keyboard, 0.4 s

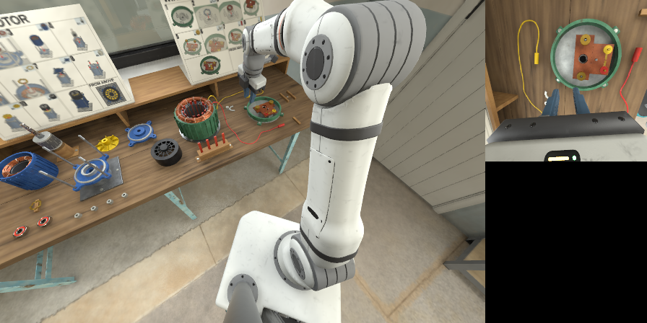R 28 429 594, -5 98 18, 60 18 -78, 27. Camera 1316, 0 84 54, 100 0 0

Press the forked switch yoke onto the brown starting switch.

> a74 f18 w20 k6 q16 l4
